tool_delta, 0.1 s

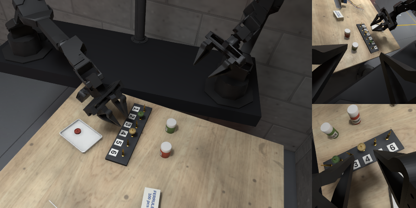R -65 604 509, 55 77 -31, -49 1 -87, 40. L 189 469 621, -68 59 -44, -60 -10 79, 66. Camera 680, 6 72 70, 100 -8 0

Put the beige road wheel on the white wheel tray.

R502500512500501500497 L500500500500500500500
